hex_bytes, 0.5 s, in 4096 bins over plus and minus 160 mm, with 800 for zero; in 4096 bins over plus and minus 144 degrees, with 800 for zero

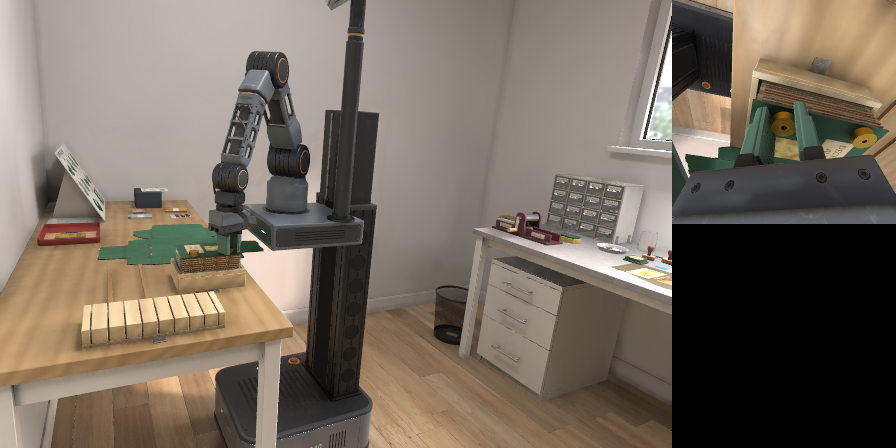R -259 354 1119, 0 100 0, -60 0 -80, 24. Base. Camera 460, 2 23 97, 100 -8 0

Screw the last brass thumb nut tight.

8008008008017FDB56FFA800800800
